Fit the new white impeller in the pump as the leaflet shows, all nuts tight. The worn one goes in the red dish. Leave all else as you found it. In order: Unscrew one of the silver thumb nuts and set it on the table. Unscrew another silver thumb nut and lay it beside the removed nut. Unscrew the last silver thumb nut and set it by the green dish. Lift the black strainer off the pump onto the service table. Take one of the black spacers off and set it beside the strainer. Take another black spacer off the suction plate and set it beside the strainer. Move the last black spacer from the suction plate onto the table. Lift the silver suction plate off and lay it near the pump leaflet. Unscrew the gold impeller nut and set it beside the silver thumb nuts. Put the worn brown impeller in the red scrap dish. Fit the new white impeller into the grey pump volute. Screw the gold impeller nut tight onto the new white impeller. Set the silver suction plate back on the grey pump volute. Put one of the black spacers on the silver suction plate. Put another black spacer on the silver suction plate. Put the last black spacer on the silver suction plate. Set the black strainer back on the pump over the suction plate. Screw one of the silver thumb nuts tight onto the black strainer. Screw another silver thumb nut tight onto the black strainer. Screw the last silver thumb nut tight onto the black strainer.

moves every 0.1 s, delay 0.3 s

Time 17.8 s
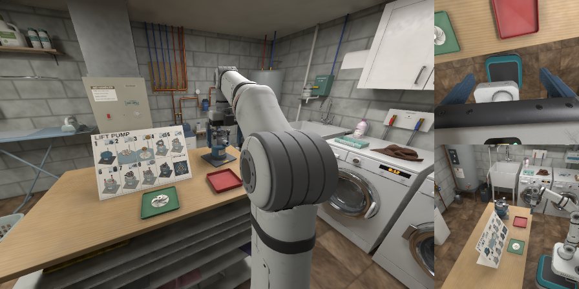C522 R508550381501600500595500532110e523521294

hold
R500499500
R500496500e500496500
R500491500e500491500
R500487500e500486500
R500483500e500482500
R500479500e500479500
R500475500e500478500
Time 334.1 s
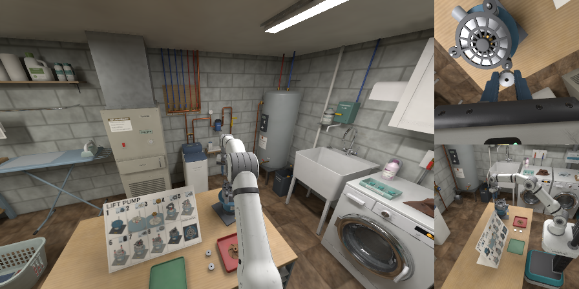C522 R513629444500600500401500514024e521558352

R500514500
R500511500
R500507500500500499500
R501502500
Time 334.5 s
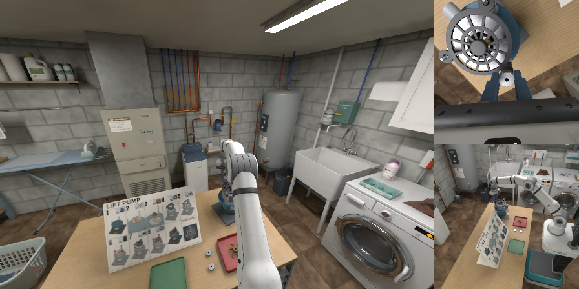C522 R513638444500600500401500514024e521559353

R501501500
hold
R501501500500504500500
R501501500500523500500
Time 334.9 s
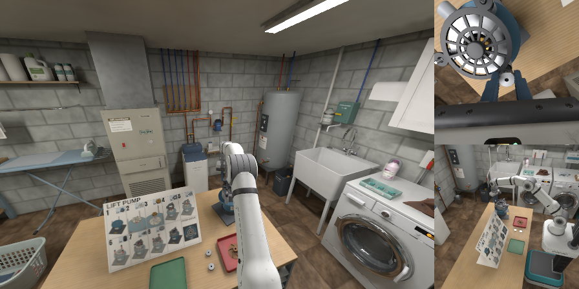C522 R512640444500600500401500514024e521560354

R501502500500544500500
R501502500500556500500
R501502500499558500500
R501502500499559500500
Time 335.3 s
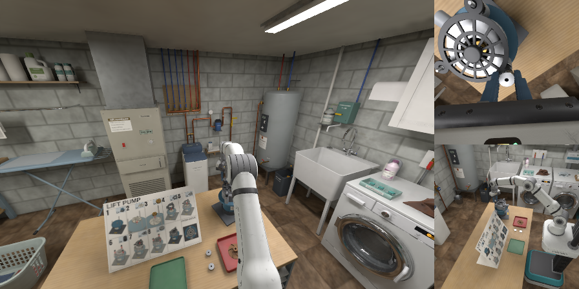C522 R512640445500600500406500535024e521560354

R501502500499559500500
R501502500499559500500
R501502500500559500500
R501502500500559500500
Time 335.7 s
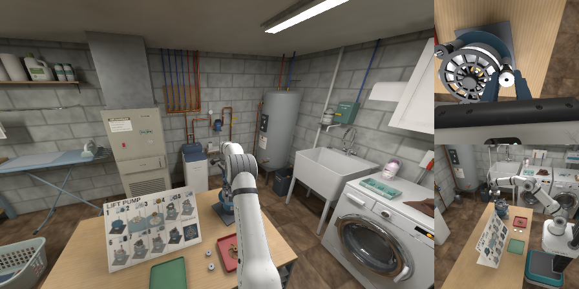C522 R512640445500600500462500593024e521560354

R501502500499558501500
R501502500499558501500
R501502500500559501500
R501502500500559500500
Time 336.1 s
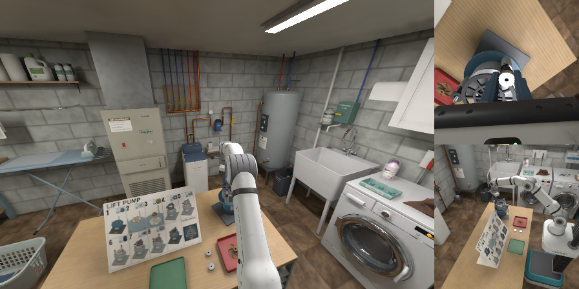C522 R512640445501600500543499590024e521560354

R501502500499559501500
R501502500499559501500
R501502500499559501500
R501502500500559501500
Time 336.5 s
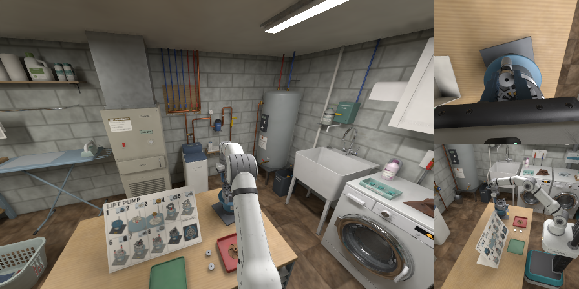C522 R512640445501600500596499529024e521560354

R501502500500559500500
R501502500500559501500
R501502500500559501500
R501502500499559501500
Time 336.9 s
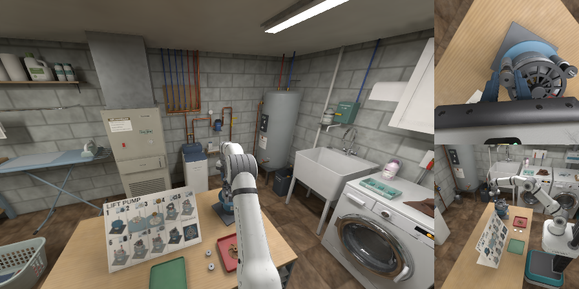C522 R513640445500600500586500448024e521560354

R501502500500558501500
R501502500500558500500
R501502500500559500500
R501502500500559500500
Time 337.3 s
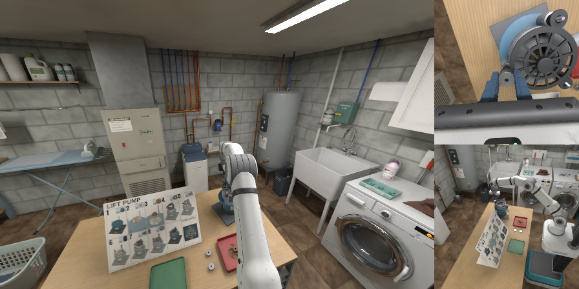C522 R513640445500600500519500402024e521560354

R501502500499559500500
R501502500500559501500
R501502500500555501500
R501502500500536500500
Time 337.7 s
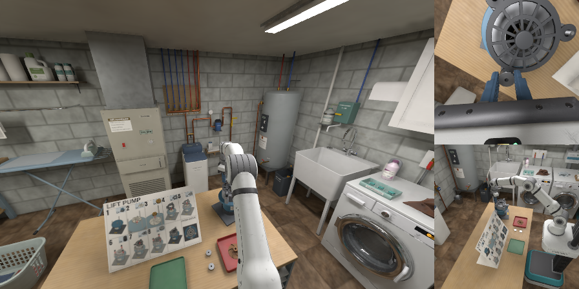C522 R513640445500600500441500420024e521560354

hold
R501501500499503500500
hold
hold
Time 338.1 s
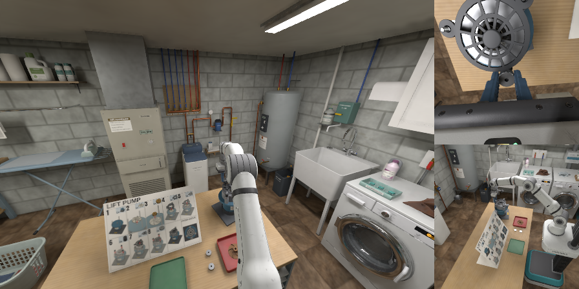C522 R513641445500600501405501469024e521560354

R501501500500500500510
R501500500500496500500
R501500500500477500500
R500499500500456500500
R500498500500445500500
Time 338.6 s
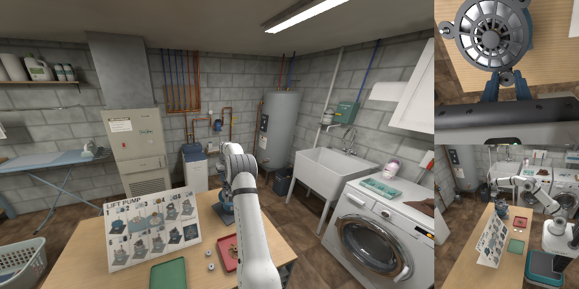C522 R513641445500600500405500470024e521560354

R500499500500442500500
R500500500500442500500
R500500500500442500500
R500499500500442500500
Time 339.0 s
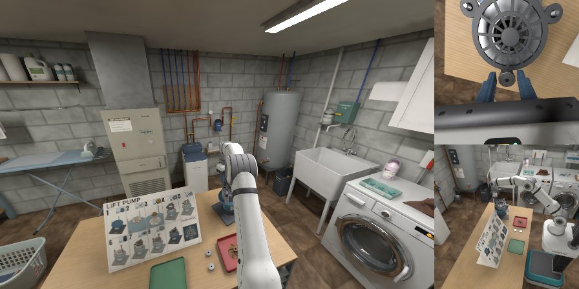C522 R513640444500600500432500427034e521560354

R500500500500442500500
R500500499500442500500
R500500499500442500500
R500499500501442500500
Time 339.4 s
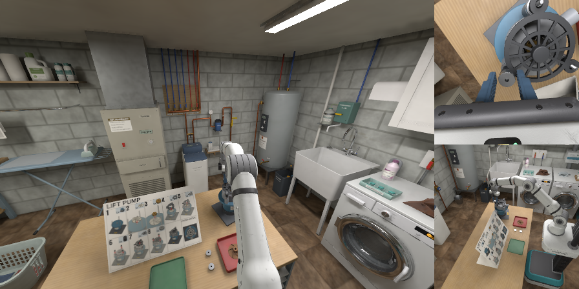C522 R513640445500600500509500400034e521561354

R500500500500442500500
R500500500500442500500
R500500500500442500500
R500499500500442500500
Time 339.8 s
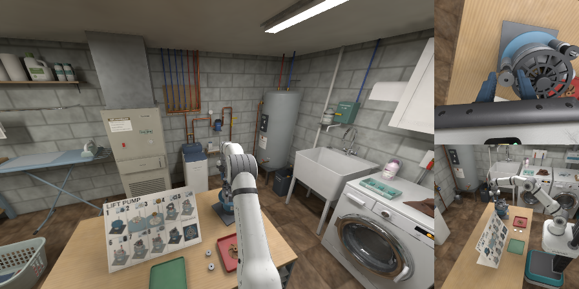C522 R513640445500600500580500440034e521560354

R500499499500442500500
R500500500501442500500
R500500500501442500500
R500500500500442500500
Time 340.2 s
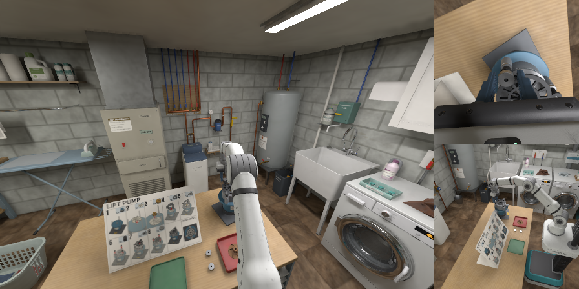C522 R513640445500600500598500518034e521561354

R500500500500442499500
R500500500500442500500
R500499499500442500500
R501499499501442500500
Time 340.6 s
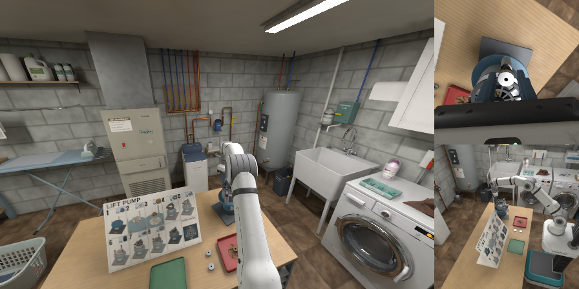C522 R513640445500600500552500585034e521560354

R500500500501442500500
R500500500500442500500
R500500500500442500500
R500500500500442500500
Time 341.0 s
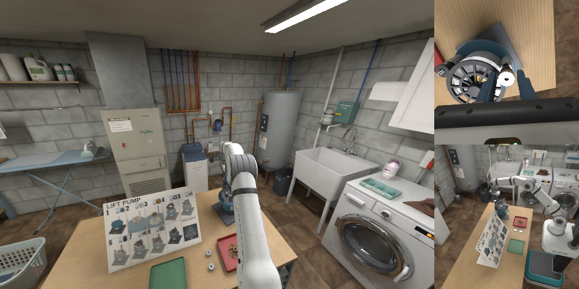C522 R513640444500600500472500596034e521560354

R500499499501446500466
R500500500501465500500
R500500500500486500500
hold
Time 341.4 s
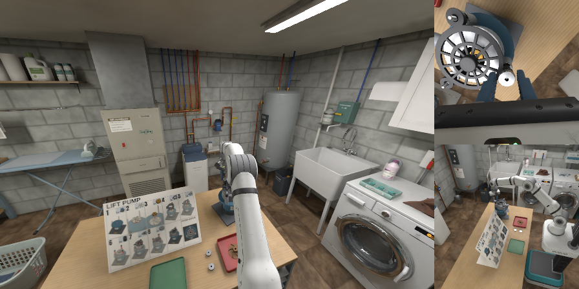C522 R513641445500600500410500544034e521561354

R501500500500504500500
R501500500500524500500
R501500500500545500500
R501500500500556500500
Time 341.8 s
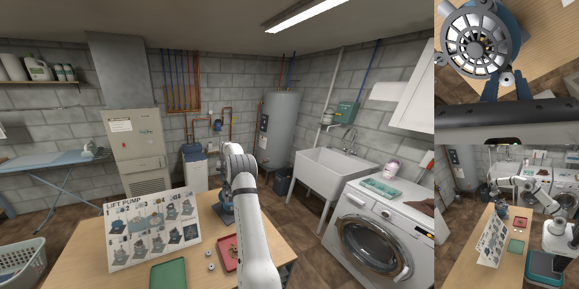C522 R512640445500600500401500514026e521560354

R501501500500558500500
R501501500500558500500
R501501500499558500500
R501501500499558500500
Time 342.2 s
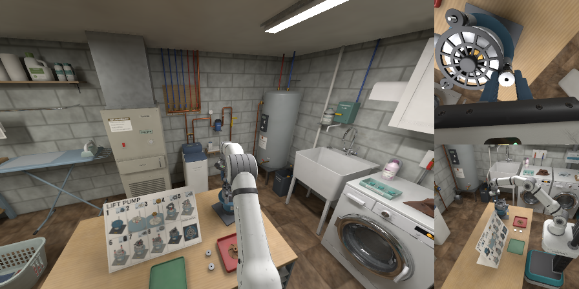C522 R513640445500600500421500562026e521560354

R501501500500558500500
R501500500500558500500
R501500500500558500500
R501500500500558500500
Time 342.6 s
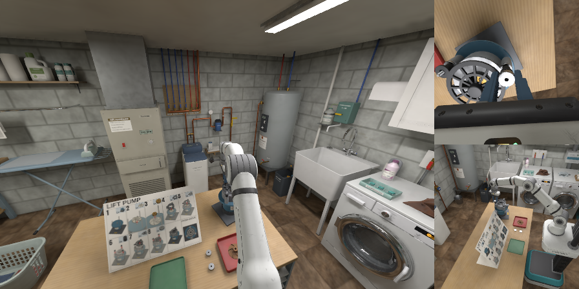C522 R513641445500600500493500600026e521560354

R501500500500558501500
R501500500500558501500
R501500500500558501500
R501500500499558500500
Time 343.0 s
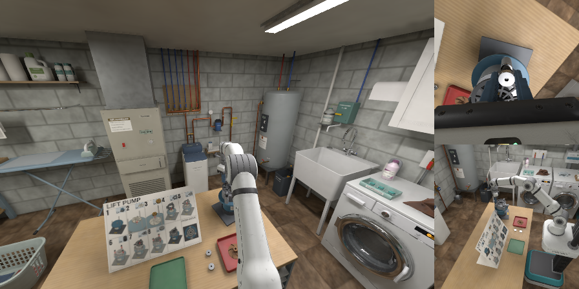C522 R513641444500600500569500572026e521560354

R501500500499558501500
R501500500500558501500
R501500500500558500500
R501500500500558500500
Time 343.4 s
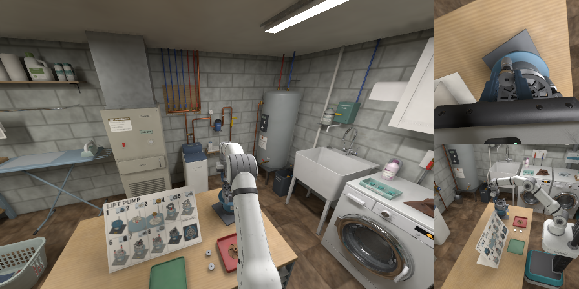C522 R513641444501600500600499498026e521560354

R501500500500559500500
R501500500500559501500
R501500500500558501500
R501500500500558500500
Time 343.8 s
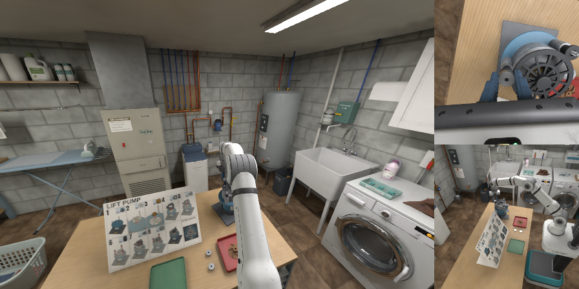C522 R513641444500600500566500425026e521560354

R501500500500558500500
R501500500500558500500
R501500500500558500500
R501500500500558500500
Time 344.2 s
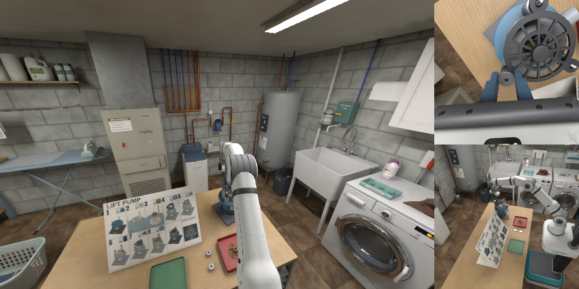C522 R512641445500600500488500401026e521560354

R501500500499554500500
R501500500499535500500
R501500500500514500500
hold
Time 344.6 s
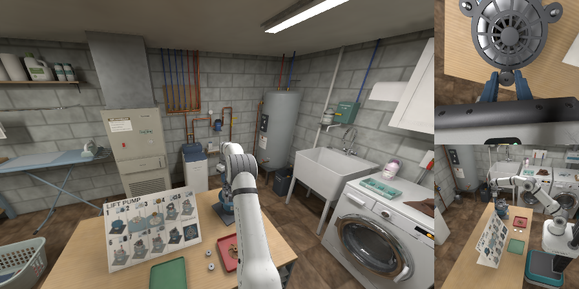C522 R513641445500600500418500442026e521560354

hold
R501500500500500500510
R501500500500500500508
hold
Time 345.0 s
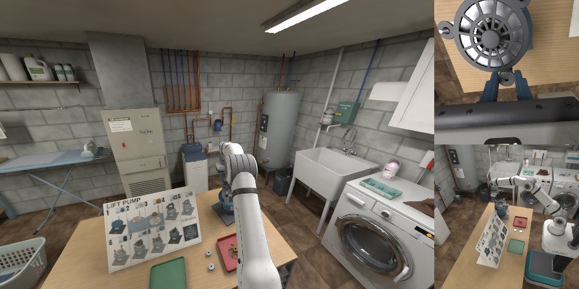C522 R513641445500600500404500471026e521560354

hold
R500500500500495500500
R499499500500476500500
R500499500500456500500
R500500499500445500500
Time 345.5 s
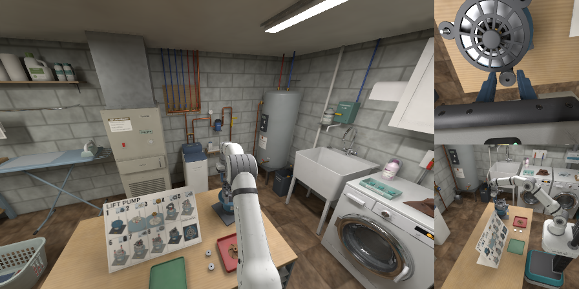C522 R513641445500600500404500471034e521560354

R500500499500442500500
R500499500500442500500
R500499500500442500500
R500500500500442500500
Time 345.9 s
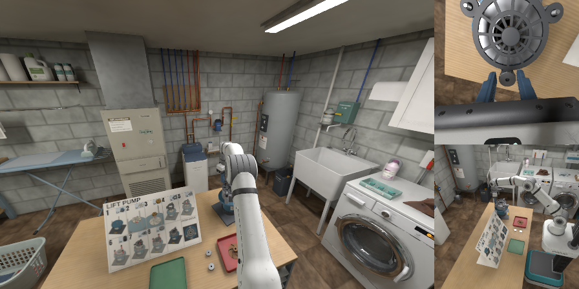C522 R513641445500600500432500427034e521560354

R500500500500442500500
R500500500500442500500
R500500499500442500500
R500500499500442500500
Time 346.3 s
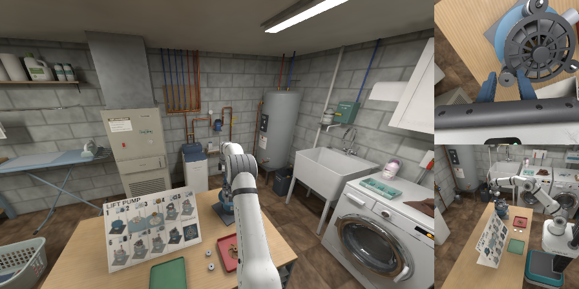C522 R513641445500600500509500400034e521560354

R500499500500442500500
R500499500500442500500
R500500500500442500500
R500500500500442500500
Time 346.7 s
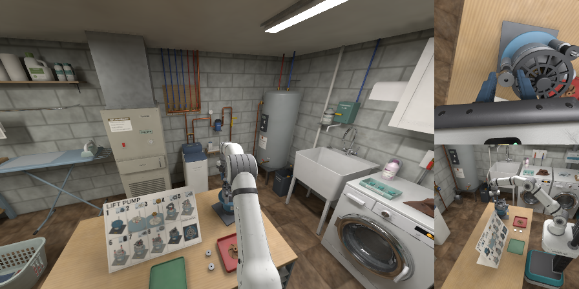C522 R513641444500600500580500439034e521560354

R500500500500442500500
R500500500500442500500
R500500499500442500500
R500499499501442500500
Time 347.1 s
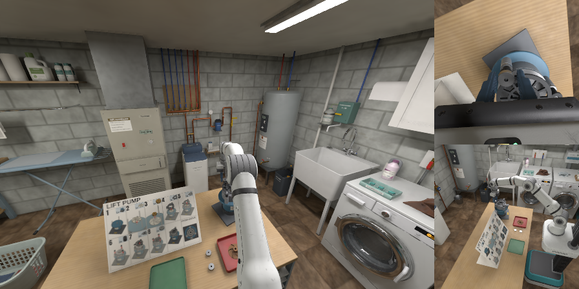C522 R513641445500600500598500518034e521561354

R500499500501442500500
R500499500500442500500
R500500500500442500500
R500500500500442500500
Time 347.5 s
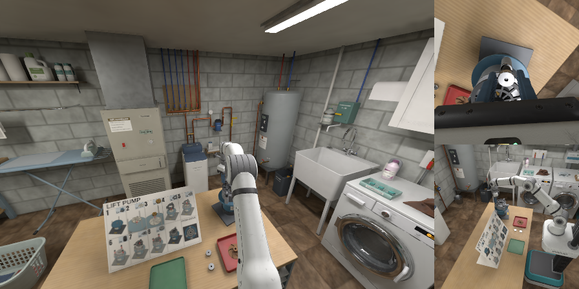C522 R513641444500600500553500585034e521560354

R501500499501442500500
R500500500501442500500
R500500500500442500500
R500499500500442499500
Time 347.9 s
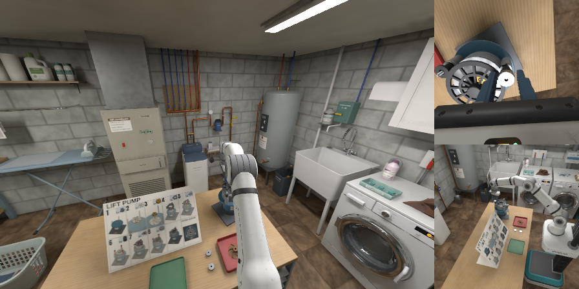C522 R513641444500600500472500596034e521561354

R500500500501445500466
R500499499500465500500
R500499500500486500500
R500500500
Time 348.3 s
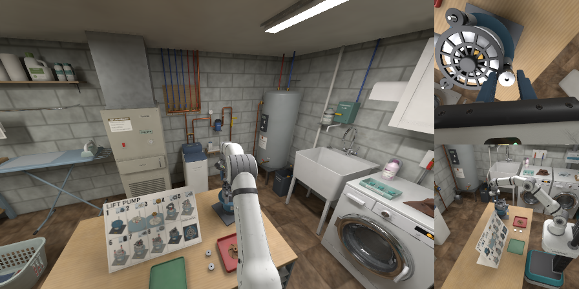C522 R513641444500600500410500544034e521561354

hold
hold
R501500500500505500500
R501501500500524500500
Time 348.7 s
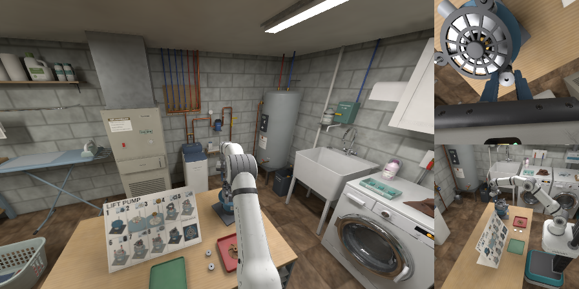C522 R513641445500600500401500513025e521560354

R501501500500544500500
R501501500500555500500
R501501500500558500500
R501501500500559500500
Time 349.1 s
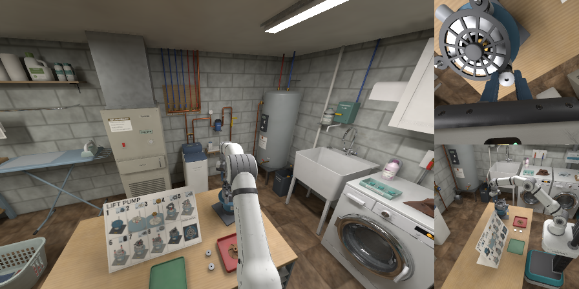C522 R513641445500600500404500527025e521560354

R501501500500559500500
R501501500500559500500
R501501500500559501500
R501501500500559501500
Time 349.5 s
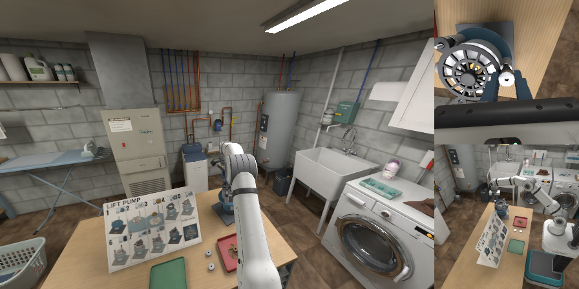C522 R513641445500600500452500588025e521560354

R501501500500558500500
R501501500499558500500
R501501500499559500500
R501501500499559500500
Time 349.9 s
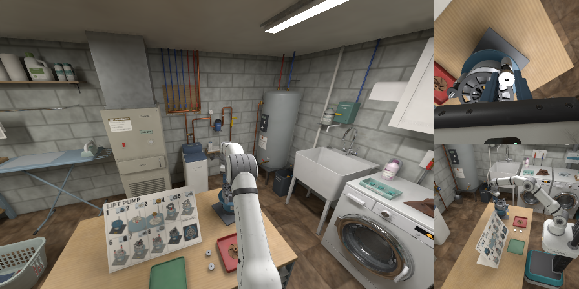C522 R513641445500600500534500594025e521560354

R501501500500558500500
R501501500500558500500
R501501500500559500500
R501501500500559501500
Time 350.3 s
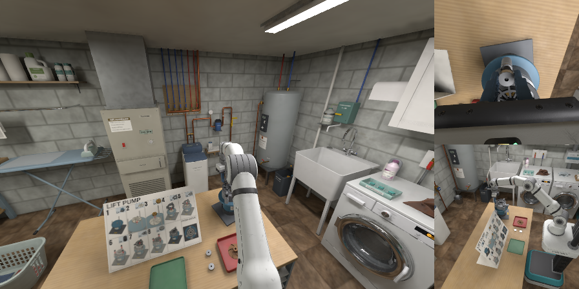C522 R513641445500600500592500538025e521560354

R501501500500558501500
R501501500500558500500
R501501500499559500500
R501501500499559500500
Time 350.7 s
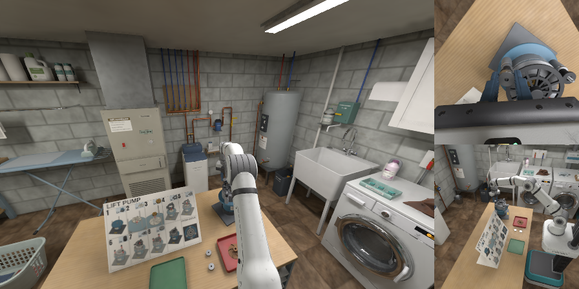C522 R513641445500600500590500457025e521560354

R501501500499558500500
R501500500500558500500
R501500500500558500500
R501500500499558500500
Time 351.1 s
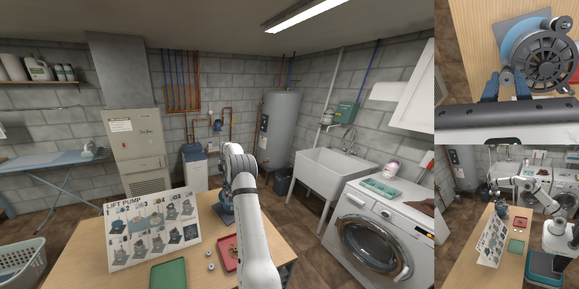C522 R513641445500600500529500404024e521560354

R501500500499558500500
R501500500500558500500
R501500500500554500500
R501500500500535500500
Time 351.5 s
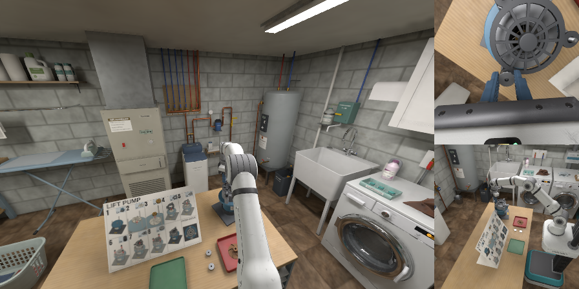C522 R513641445500600500449500414024e521560354

R501500500500514500500
hold
hold
R501500500500500500510
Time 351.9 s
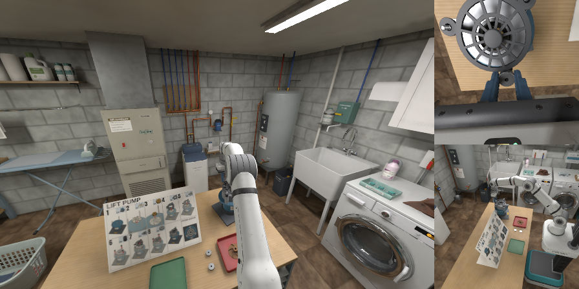C522 R513641444500600500405500468024e521560354

hold
hold
hold
R499500500500496500500
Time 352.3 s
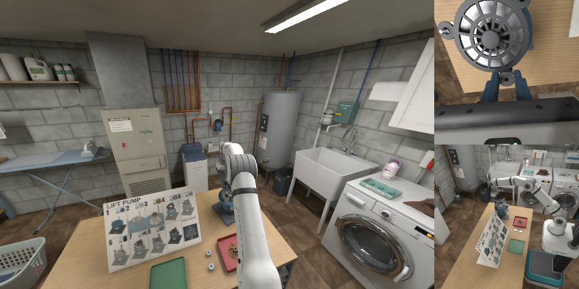C522 R513641444500600500404500471026e521560354

R500500500500477500500
R500500500500455500500
R500499500500444500500
R500499500500442500500
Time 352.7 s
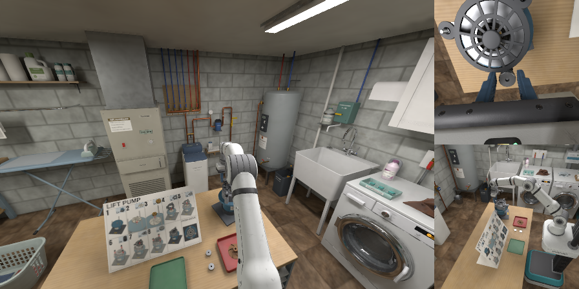C522 R513641444500600500405500469034e521561354

R500500500500442500500
R500500499500442500500
R500500499500442500500
R500499500500442501500
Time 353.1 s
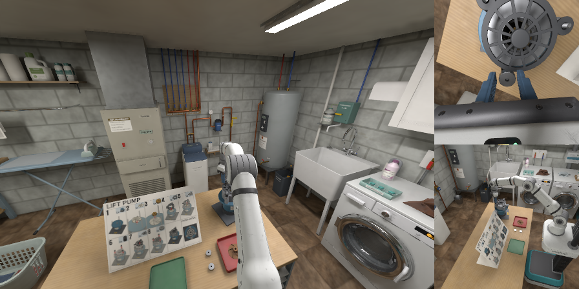C522 R513641445501600500449500414034e521561354

R500500500500442501500
R500500500500442500500
R500500500501442500500
R500499500501442500500
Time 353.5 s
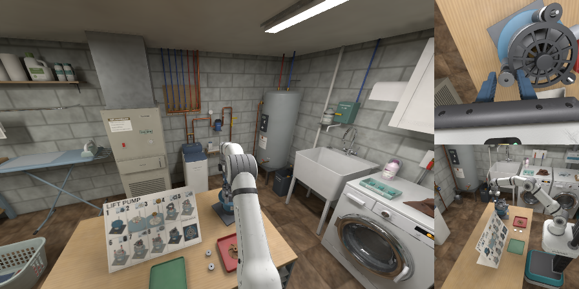C522 R513641444500600500529500404034e521561354

R501499500500442500500
R500499499500442499500
R500500500500442500500
R500500500500442500500
